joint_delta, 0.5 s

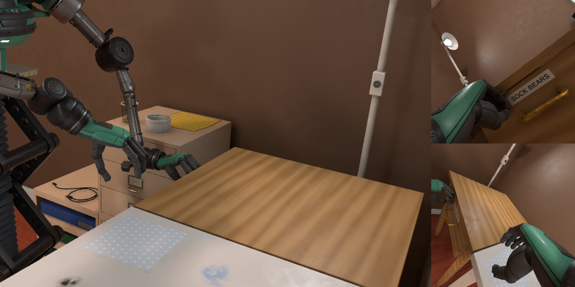R joints 70 60 -98 112 24 -31 58, 486 -137 281, 18 10 -98, 85 48 20, 49, tips 15 15 124, 21 79 125, 4 79 125, -13 80 122, -28 82 109. L joints 45 32 -110 54 103 63 -16, 536 202 121, 77 -18 -62, -60 14 -79, 0, tips 15 -40 123, 22 -51 124, 4 -46 122, -12 -51 122, -27 -53 109. Torso joints 301. Base. Camera 924 -935 670, -26 91 -33, 95 30 7

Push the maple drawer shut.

R498515503520496493503507t500496500i500504500m500503500r500504500l500503500 L505568486617517517445517t499510501i500488502m500485503r500489500l500492500 B500500500
